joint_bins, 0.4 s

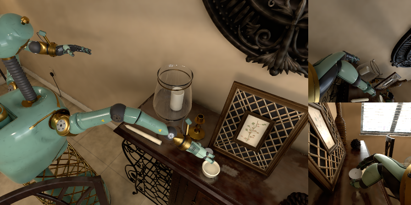R joints 131 45 -46 55 -19 -6 90, 365 -690 73, 62 -30 -72, -37 -93 7, 37, tips 13 15 104, 18 61 105, 3 69 105. L joints 143 49 90 129 83 40 -16, 322 -28 335, 9 -100 -3, -94 -9 32, 81, tips 13 10 103, 18 -89 104, 3 -89 105. Torso joints 668. Camera -139 -765 828, 57 41 -71, 59 -81 1

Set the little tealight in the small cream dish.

113 163 151 74 132 96 119 67 128 129 128 128 127 127 128 127 128 127 129 128 128 128 128 127 255 128 128 128 128 128 128 128 128 128 128
